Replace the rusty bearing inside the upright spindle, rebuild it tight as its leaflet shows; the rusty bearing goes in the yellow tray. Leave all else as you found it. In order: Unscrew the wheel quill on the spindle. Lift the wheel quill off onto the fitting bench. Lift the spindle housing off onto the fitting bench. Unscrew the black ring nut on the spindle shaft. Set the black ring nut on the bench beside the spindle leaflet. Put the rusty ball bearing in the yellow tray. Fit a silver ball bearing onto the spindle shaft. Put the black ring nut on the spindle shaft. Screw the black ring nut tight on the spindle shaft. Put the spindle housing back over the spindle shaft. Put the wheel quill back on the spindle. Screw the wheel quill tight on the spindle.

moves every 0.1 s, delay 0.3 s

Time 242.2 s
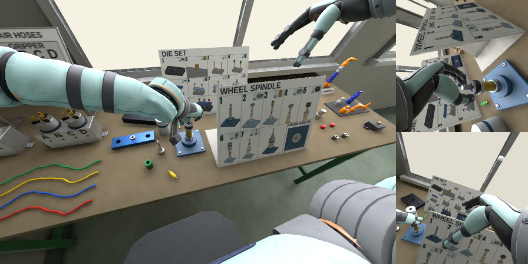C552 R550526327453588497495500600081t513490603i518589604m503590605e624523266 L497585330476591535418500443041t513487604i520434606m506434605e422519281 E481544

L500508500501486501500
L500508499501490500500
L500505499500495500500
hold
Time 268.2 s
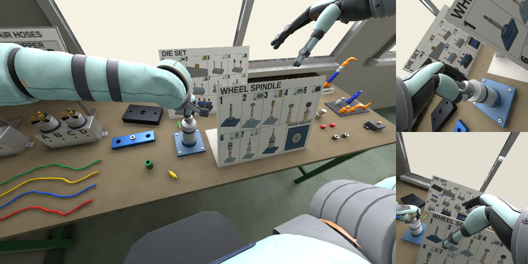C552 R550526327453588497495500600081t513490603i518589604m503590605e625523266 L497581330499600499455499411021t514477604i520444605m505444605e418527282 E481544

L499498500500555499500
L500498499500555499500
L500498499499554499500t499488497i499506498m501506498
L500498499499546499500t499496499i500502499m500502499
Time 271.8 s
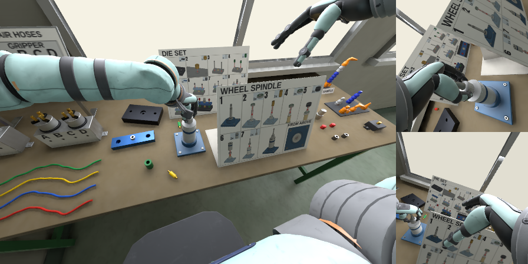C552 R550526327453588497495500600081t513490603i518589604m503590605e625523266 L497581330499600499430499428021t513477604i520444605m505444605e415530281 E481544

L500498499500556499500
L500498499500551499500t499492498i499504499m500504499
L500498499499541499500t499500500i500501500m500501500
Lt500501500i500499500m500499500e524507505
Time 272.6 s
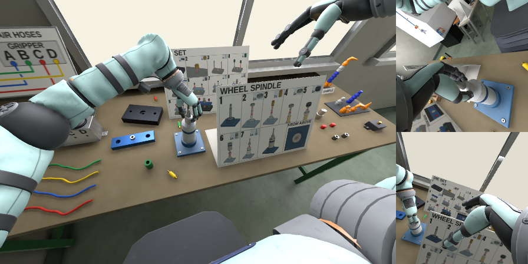C552 R550526327453588497495500600081t513490603i518589604m503590605e624523266 L497581330500600500405500531025t514480604i520442605m506442605e427548286 E481544

L500498498501446500500t500501500
L501499498500446499500
L501499498500445499500t500501500
L500498498500445499500t499501500e518465501
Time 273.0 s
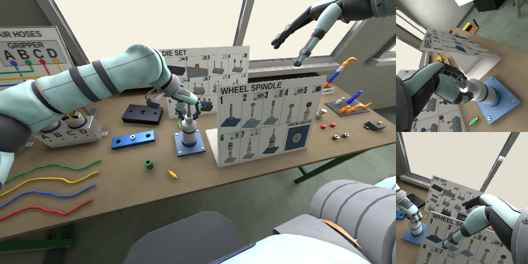C552 R550526327453588497495500600081t513490603i518589604m503590605e625523266 L497581330499600500409499458029t514481604i520440605m506440605e414541282 E481544

L500498499501446500500
L500498499501445500500
L499498499501445501500
L499497499501450501500t500495500i500505500m500505500
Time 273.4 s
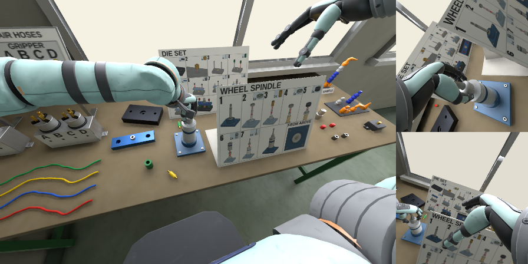C552 R550526327453588497495500600081t513490603i518589604m503590605e624524266 L497581330500600499470499405030t513482604i520439605m506439605e420525282 E481544

L500497499500459501500
L499498499500480501500i500505500m500505500
L499498498500508501500t500499500i500501500m500501500
L498498498500531501500t501493498i499502499m499503498
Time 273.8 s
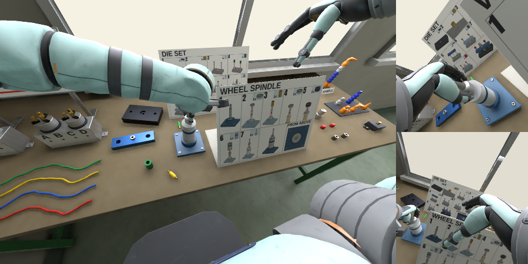C552 R550526327453588497495500600081t513490603i518589604m503590605e624523266 L497581330501600500542499409025t513480604i520443605m506442605e439513282 E481544

L498499498500546500500t501487496i499505498m499507497
L499499498500553500500t501484496i499507498m499508497
L499499499500555500500t500484495i499508498
L499498499500555500500t499485496m500508497
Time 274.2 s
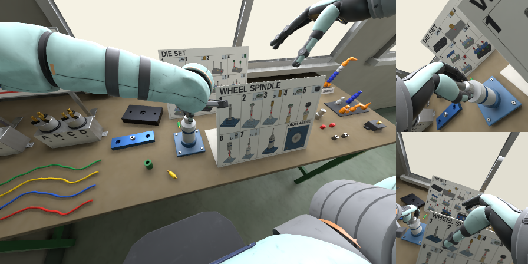C552 R549526327453588497495500600081t513490603i518589604m503590605e624523266 L497581330500600499506499400022t514478604i520444605m505443605e429519283 E481544

L499498499500555499500
L499499500500555499500
L498498500500555499500
L499498500500555499500
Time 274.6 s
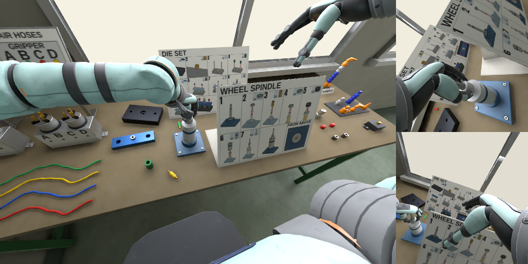C552 R550526327453588497495500600081t513490603i518589604m503590605e624524266 L497581330499600499430499429021t514477604i520444605m505444605e414535282 E481544

L499499500500555499500
L500499500500551499500t499492498i500504499m500504499
L500498500499542499500t499500500i500501500m500501500
L500498499t499501500i500499500m500499500
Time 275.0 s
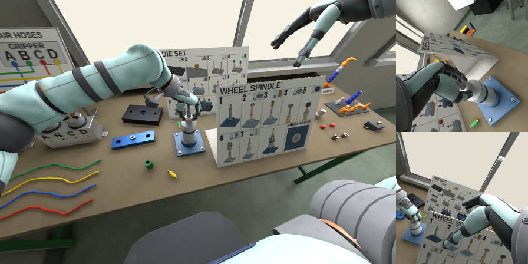C552 R550526327453588497495500600081t513490603i518589604m503590605e624524266 L497581330499600500400499503021t515477604i520444605m505444605e420547285 E481544

L500499499500492500500t499502500i499499500m500498500
L499499498500468501500t499502500i500498500m500497500
L498498498500454500500t499502500i500497500m500497500
L499498498501448500500
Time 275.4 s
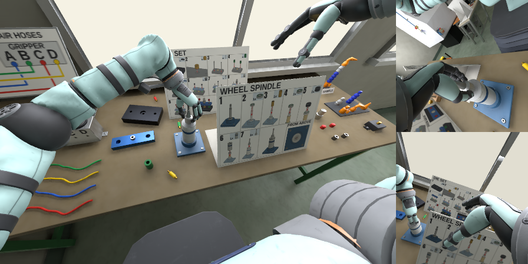C552 R550526327453588497495500600081t513490603i518589604m503590605e624523266 L497581330500600500405500531025t515479605i520443605m505443605e427548287 E481544

L500498498501446499500
L501498498500445499500
L501498498500445499500t499501500
L500498498501445500500
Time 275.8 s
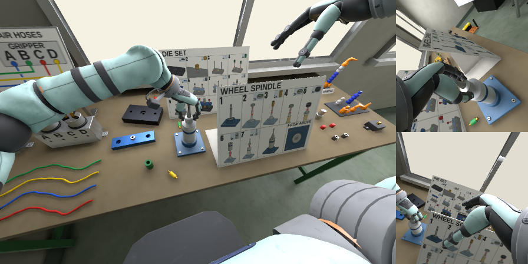C552 R550526327453588497495500600081t513490603i518589604m503590605e625524266 L497582330499600500409499458029t514481605i520440605m505440605e414541282 E481544

L500498499501446500500
L499498499501445500500
L499498499500445501500e553465501
L499497499500450501500t499495500i500505500m500505500
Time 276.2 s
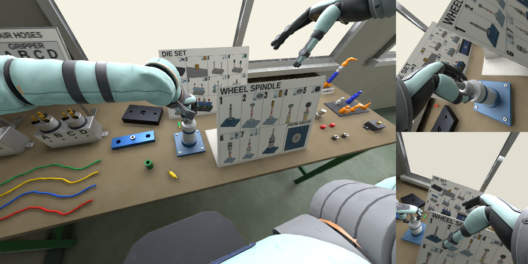C552 R550526327453588497495500600081t513490603i518589604m503590605e624524266 L497582330500600499470499405030t514482605i520440605m505440605e420524282 E481544

L500497499501459501500
L500498499501472501500t499495500i500505500
L499498499500487501500i500501500m500501500
L498498498500497501500t502491498i499503499m500504498
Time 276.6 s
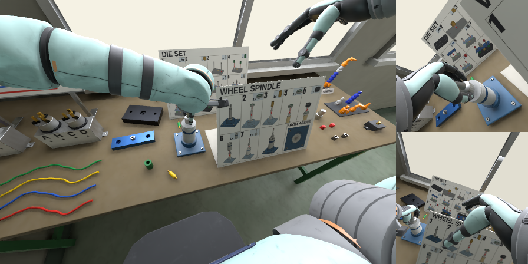C552 R549526327453588497495500600081t513490603i518589604m503590605e624524266 L497582330501600500541499409025t513480605i520443605m505443605e440512281 E481544

Lt503484495i499506498m500507497
hold
L499498499500507500500t502487496m500505498
L499498499500520500500t502486496i499507498m500506498
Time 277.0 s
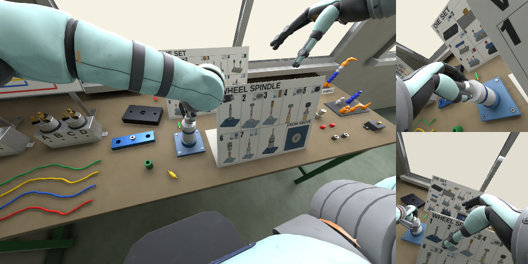C552 R549526327453588497495500600081t513490603i518589604m503590605e624523266 L497582330500600500551500414022t512478605i520444605m505444605e444511281 E481544

L499498499500534500500t501489498i499505499m500504499
L499498499500546500500t501489497
L500498499500553500500
L500498499500555499500t500486496i499507498m500505498
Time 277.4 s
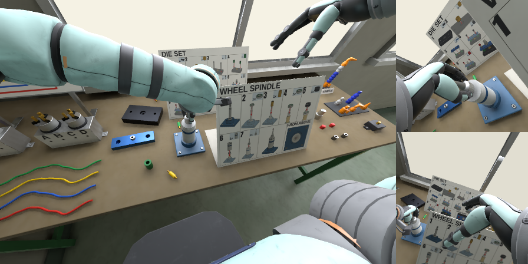C552 R549526327453588497495500600081t513490603i518589604m503590605e624523266 L497582330500600500525500403021t513478604i520444605m505444605e435514282 E481544

L500498499500555499500t500485496m500506498
L500498499500555499500t500484495i499508497
L499498499500555499500i499508498
L500498499500555499500
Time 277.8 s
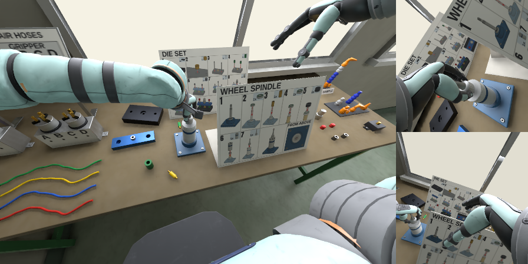C552 R550526327453588497495500600081t513490603i518589604m503590605e625524266 L497582330499600500446499416021t514477604i520444605m505444605e417529282 E481544

L500498500499555499500
L500498499499555499500
L500498499500550499500t500492498i499504499m500503499
L501498499500541499500t500501500i500501500m500501500
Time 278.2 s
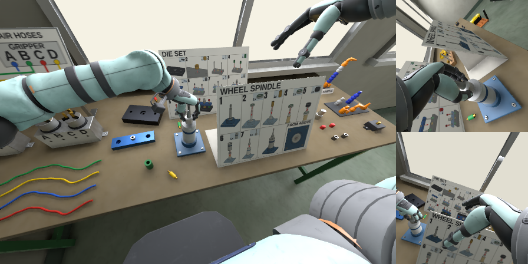C552 R550526327453588497495500600081t513490603i518589604m503590605e625524266 L497582330499600500401499483021t514477604i520444605m505444605e417544284 E481544

Li500499500m500499500
L500498498500492500500t499502500i500499500m500498500
L499498498500469501500t499502500i500498500m500497500
L499498498499454501500t499502500i500497500m500497500
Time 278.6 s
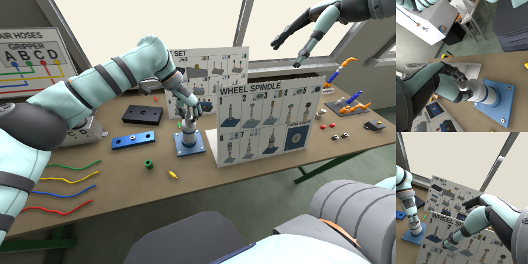C552 R550526327453588497495500600081t513490603i518589604m503590605e624524266 L497582330501600500408500538023t515479604i521443606m505444605e429547287 E481544

L499498498500447500500
L500498497501445499500t499502500
L501498497500445499500m500499500
L501498498500446499500m500499500
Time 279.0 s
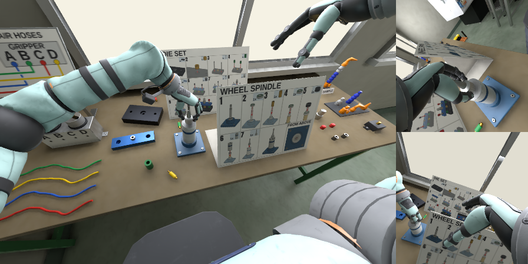C552 R550526327453588497495500600081t513490603i518589604m503590605e625524266 L497582331498600500403498477028t514481604i521440606m505441605e417543283 E481544

L500498499501446499500i499500500
L500498499501445500500e532460501
L499498499500445500500
L500498499500445501500
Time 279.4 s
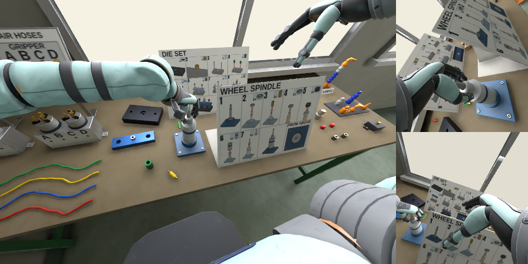C552 R550526327453588497495500600081t513490603i518589604m503590605e624524266 L497582330500600499451499413030t513482604i520439606m505440605e417526281 E481544

L500498499501449501500t499495500i500506500m500505500
L499497499501459501500
L499497498i500506500
L499498498500508501500t500498500i500501500m500500499
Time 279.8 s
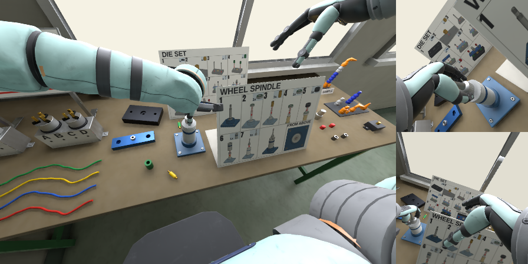C552 R550526327453588497495500600081t513490603i518589604m503590605e624524266 L497582330501600500529499404029t513482604i520440606m505440605e437512281 E481544

L498499498500531501500t501492498i500503498m500503498
L498499498500546500500t502486496i499507497m500506497
L499498499500553500500t501483495i499509498m500508498
L499498499500555500500i499508498e455534499
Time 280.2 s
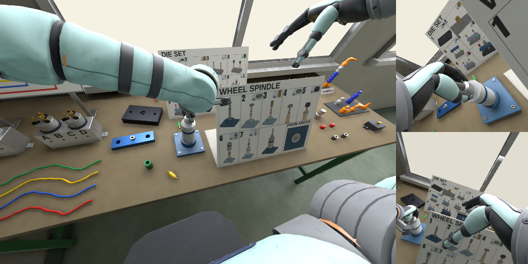C552 R549526327453588497495500600081t513490603i518589604m503590605e624523266 L496582330500600500525500403024t513479605i520444606m505443605e436513281 E481544

L499498499500555500500t500484495i499509498
L499498499500555499500
L499498499500555499500
L499498500500555499500
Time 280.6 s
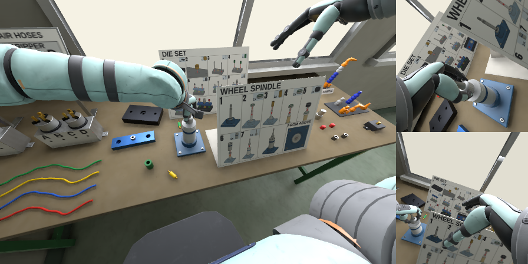C552 R550526327453588497495500600081t513490603i518589604m503590605e625523266 L497582330499600499447499415021t514477604i520445605m505444605e417526281 E481544

L500498500500555499500
L500498499500556499500
L500498499499551499500t499492498i499505499m500504499
L500498499499542499500t499500500i500501500m500501500
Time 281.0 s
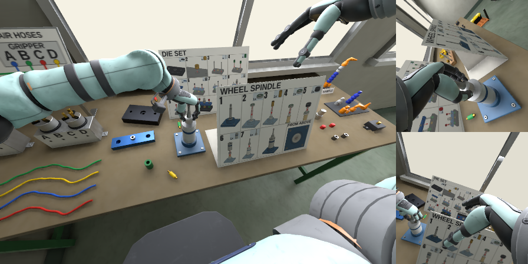C552 R550526327453588497495500600081t513490603i518589604m503590605e624524266 L497582330499600500402499482020t514477604i521444605m505444605e417542284 E481544

Lt500501500i500499500m500499500e524507505
L500498498500492500500t500502500i500498500m500498500
L499499498500468500500t499502500i500498500m500497500
L498499498500454500500t500502500i500497500m500497500
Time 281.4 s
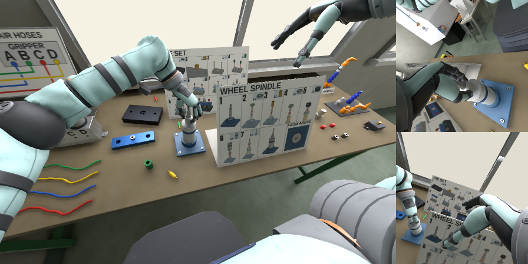C552 R550526327453588497495500600081t513490603i518589604m503590605e624523266 L497582330500600500408500539023t515479604i521443606m505444605e429547287 E481544

L499498498500448500500t500502500i500497500
L500498498501446500500t500501500i500498500
L501498498501445500500e489467493
L501498498500446499500t499501500m500499500
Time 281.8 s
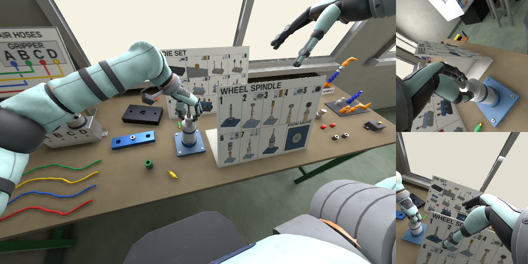C552 R550526327453588497495500600081t513490603i518589604m503590605e625523266 L497582330499600499403499477028t514481604i521440606m505440605e416545283 E481544

L500498499500446499500i499500500
L499498499501445500500
L500498499501445500500
L500498499501445501500t499500500
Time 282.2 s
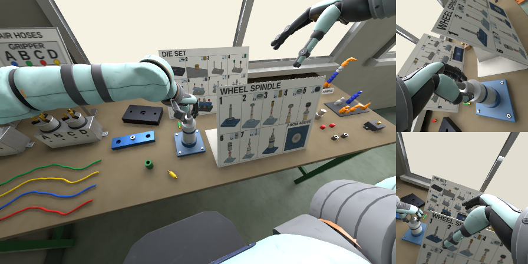C552 R550526327453588497495500600081t513490603i518589604m503590605e624524266 L497582330500600499451499413030t514482604i521439606m505440605e416530282 E481544

L499497499501450501500t499495500i500506500m500505500
L499497499501459501500
L499498499500472501500t500495500i500506500m500505500
Lt501499500i500502500m500500499
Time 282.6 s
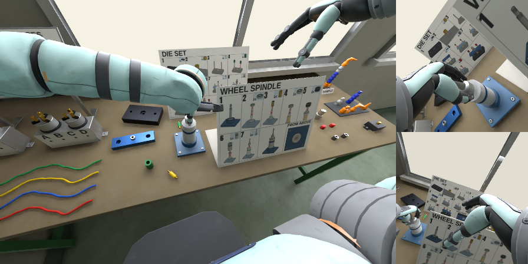C552 R550526327453588497495500600081t513490603i518589604m503590605e624523266 L497582330501600500528500404029t513482604i520440606m505440605e435515282 E481544

L499498498500497501500t501492498i499504498m500503498
L499498498t502486496i499506497m500506497
Lt501487497i499506498m500505499
L499498499500508501500
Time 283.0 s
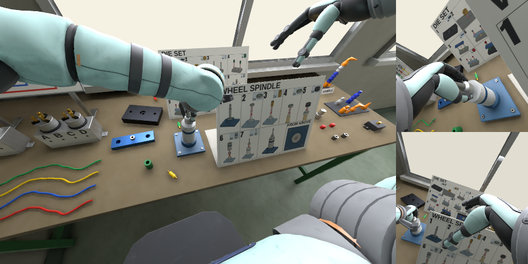C552 R549526327453588497495500600081t513490603i518589604m503590605e624523266 L497582330501600500552500414024t512480605i520444606m505443605e443512281 E481544

L499498499500521500500t501489497
L499498499500534500500
L499498499500546500500t501488497m500505498
L499498499500553499500t501486496i499507498m500506498
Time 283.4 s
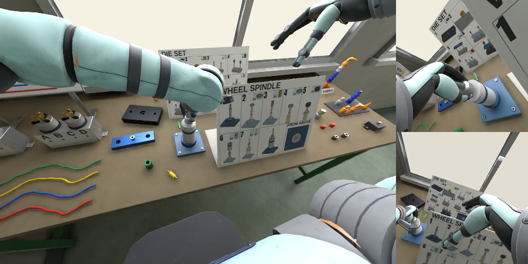C552 R549526327453588497495500600081t513490603i518589604m503590605e624523266 L497582330500600500538500408022t513478604i520445605m505444605e439514282 E481544

L499498499500554499500t501485496i499508498
L499498499500555499500t501484495m499506498
L499498499500555499500t500484495
L499498499500555499500
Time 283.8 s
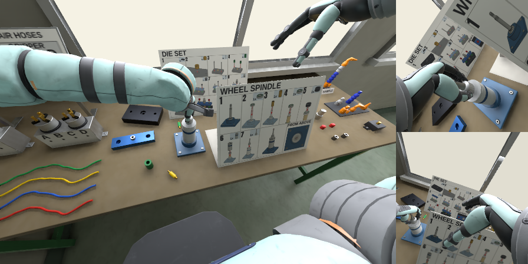C552 R550526327453588497495500600081t513490603i518589604m503590605e625523266 L497582330499600499465499406021t513478604i520445605m506444605e420527282 E481544

L499498500500555499500
L499498500500555499500
L499498500499555499500
L500498499499550499500t499492498i499505499m500503499
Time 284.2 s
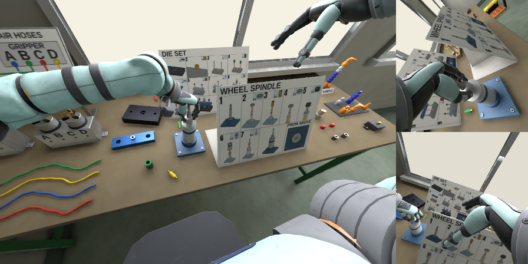C552 R550526327453588497495500600081t513490603i518589604m503590605e624524266 L497582330499600500407499463021t514478604i520444605m505444605e414542283 E481544

L500498499500541499500t500501500i500501500m500501500
L500498499t500501500i500499500m500499500
L500498498500492501500t499502500i500499500m500499500
L500498498500469501500t499502500i500498500m500498500
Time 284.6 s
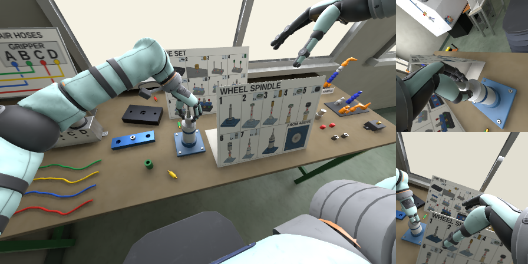C552 R550526327453588497495500600081t513490603i518589604m503590605e624523266 L497582330500600500406500535022t515478604i520443606m505443605e428548287 E481544

L499498498500454500500t499502500i500497500m500497500
L499498498500447499500t500502500m500498500
L500498498500446499500
L501498498500446499500t499501500m500499500
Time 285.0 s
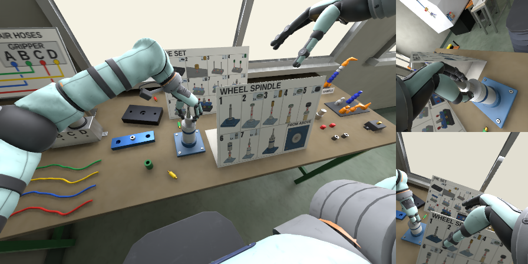C552 R549526327453588497495500600081t513490603i518589604m503590605e624523266 L497582330499600500400499498027t514480604i520441606m505441605e420547284 E481544

L501498498500445499500
L500498498500445500500m501499500
L499498499501445500500
L499498499501445500500
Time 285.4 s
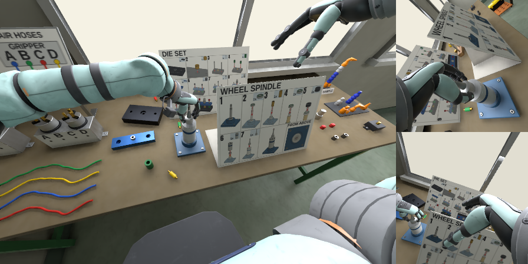C552 R550526327453588497495500600081t513490603i518589604m503590605e625524266 L497582330500600499434499425030t514482604i520440606m505440605e415532282 E481544

L500498499501445501500
L500498499501450501500t499496500i500507499m500505500
L500497499501459501500
L499497498t499496500m500505500
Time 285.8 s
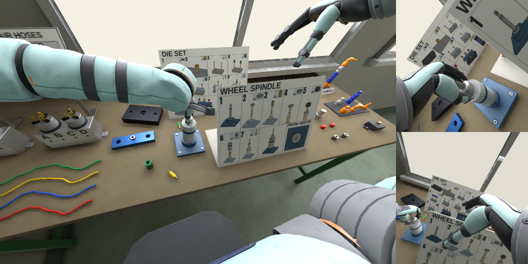C552 R550526327453588497495500600081t513490603i518589604m503590605e624523266 L497582330501600499511499401030t513482604i520440606m506439605e431517282 E481544

L498498498500508501500t500499500i499500500m500501500
L498499498499531501500t501493498i499502499m500503498
L498499498500546500500t501487496i499506498m500506497
L499498498500553500500t501483495i499509498m499508497
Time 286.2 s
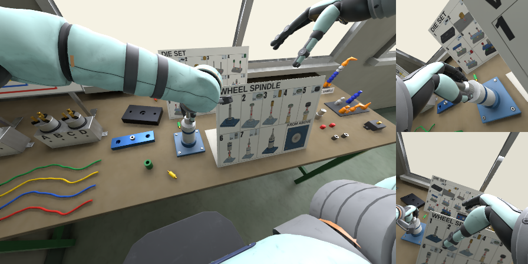C552 R549526327453588497495500600081t513490603i518589604m503590605e623523266 L496582330501600500538500408024t512480604i520445605m506443606e439513281 E481544

L499498499500555500500t500485496i499509498e456535498
L499498499500555500500t500485496
L499498499500555499500t499485496
L499498500500555499500
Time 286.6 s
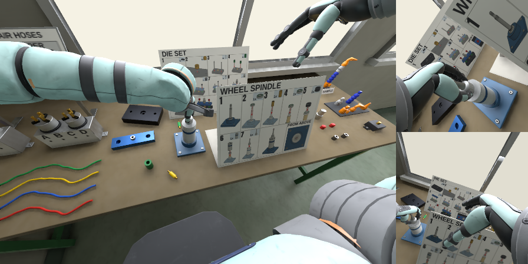C552 R549526327453588497495500600081t513490603i518589604m503590605e624523266 L497582330499600499465499406021t514478604i520445605m505444605e420525282 E481544

L498498500500555499500
L499498500500556499500
L499498500500555499500
L500498500499550499500t499492498i499505499m500504499
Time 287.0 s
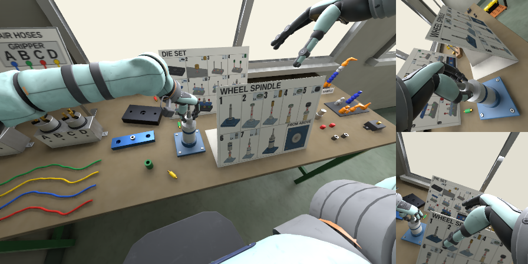C552 R550526327453588497495500600081t513490603i518589604m503590605e624524266 L497582330499600500407499463021t514477604i520445605m505444605e414541283 E481544

L500498499499542499500t499500500i500501500m500501500
L500498499500521500500t500501500i500499500m500499500
L500498499500492500500t499502500i500499500m500498500
L499499498500469500500t499502500i500498500m500497500
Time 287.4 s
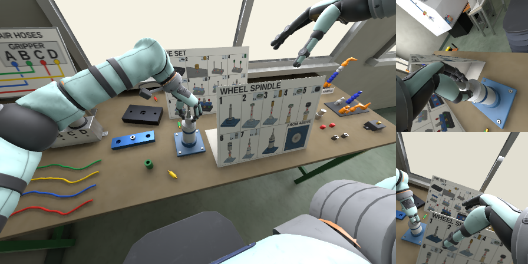C552 R550526327453588497495500600081t513490603i518589604m503590605e624523266 L497582330500600500406500535022t515478604i520444606m505444605e428547287 E481544

L498499498500454500500t499502500i500497500m500497500
L499498498500447500500
L500497498501446500500
L501498498501446500500i500498500
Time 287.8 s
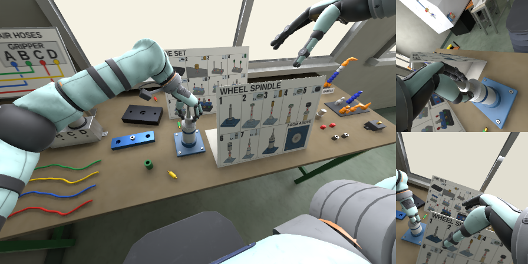C552 R549526327453588497495500600081t513490603i518589604m503590605e624523266 L497582330499600500400499498027t514481604i520441606m505441605e419546284 E481544

L501498498500446499500t499501500i500499500
L500498499500445499500m501499500
L500498499501445500500e533458501
L499498499501445500500
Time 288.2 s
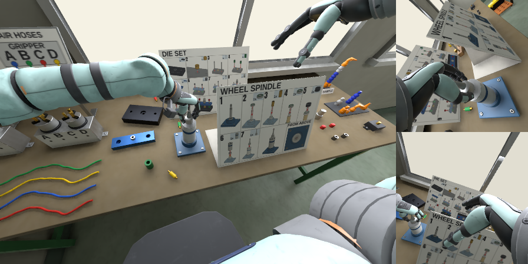C552 R550526327453588497495500600081t513490603i518589604m503590605e625524266 L497582330499600499434499425030t514482604i520439606m505440605e415531281 E481544

L499498499500445501500
L499497499500450501500t499495500i500507500m500505500
L500497499501459502500
L499498499501472502500m500505500
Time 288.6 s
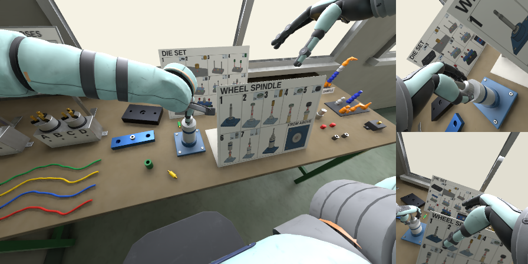C552 R550526327453588497495500600081t513490603i518589604m503590605e624523266 L497582330501600499511499401031t513482604i520439606m506439605e432514281 E481544

L499498498t500499500i500502499m500500499
L499498498500497501500t502492498i499504498m500503498
Lt503486496i499507497m499506497
Lt503488497m500505499
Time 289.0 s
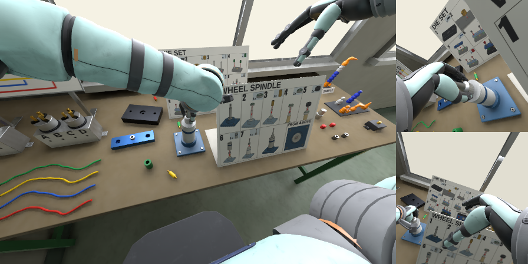C552 R549526327453588497495500600081t513490603i518589604m503590605e624523266 L497582330500600500551500414024t511480605i521444606m506443605e445509280 E481544

L499498499500508500500t502488497i499507499
L499497499500520500500m500504499
L499498499500534500500
L500498499500546500500t501488497i498507498
